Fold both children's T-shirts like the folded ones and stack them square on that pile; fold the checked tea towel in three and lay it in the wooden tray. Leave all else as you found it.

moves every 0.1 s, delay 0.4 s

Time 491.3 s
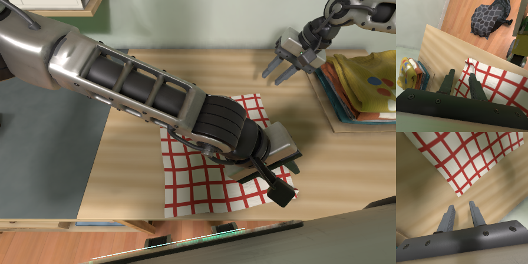C558 R553598357464593510412462528034e612528294 L542591285566575498426564478034e439528300 E490558

R503494494495515499500 L452492523496486508500
R502495494495514500500 L454494524496485508500
R502495495496514500500 L456495524496485507500
R502496495496514500500 L461497524495486506500e478489486
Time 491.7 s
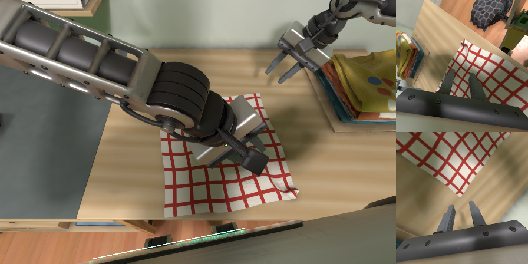C558 R553594355466593511420465549034e613527292 L525585293557582506427554459034e425518297 E490558

R502497495496514500500 L465499524495485506500
R502498495496513500500 L470500523495484505500
R502498495497512500500 L472501523495484503500
R501497495497511500500 L473501523495484502500
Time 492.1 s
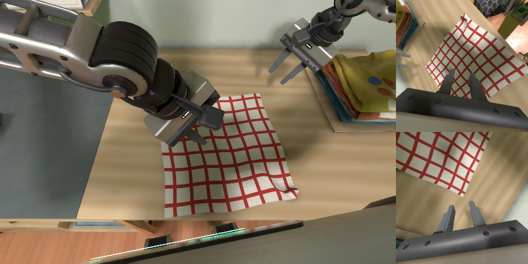C558 R554591353469594511433470568034e615525290 L505582303546588512433544440034e411513291 E490558

R500497495497511500500 L474501522496484502500
R500497496497511499500 L474502522496483502500
R500498495497511499500 L475503522495483502500
R500499495497511500500 L476504522495484501500
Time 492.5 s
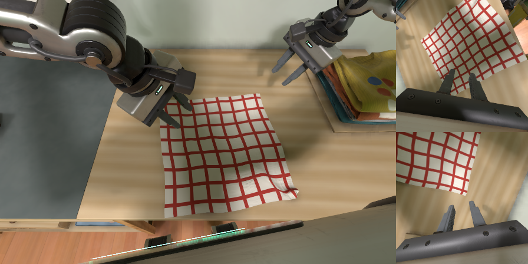C558 R555590350472595512448474581034e616525289 L491582313537592515446534423034e404510286 E490558

R500499495498511500500 L478504522495484501500
R500498495498511500500 L479504522495483502500e502498501
R499498495497511500500 L481505523496484502500
R499499494497511500500 L483507523496484502500
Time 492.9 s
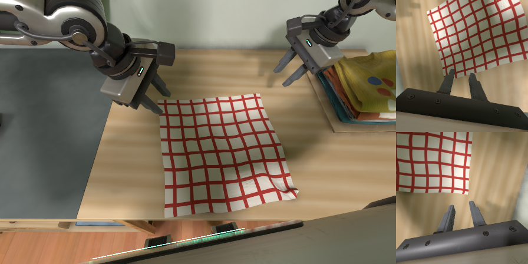C558 R555589349474596512460478589034e616524288 L481582321532593517463528411034e400511283 E490558

R499500495497511500500e499495500 L485509521495484502500
R499500496498509500500e500496500 L488508518496487501500
R499500497499507500500 L492506514498490501500
R500500498499504499500 L496503507499494501500
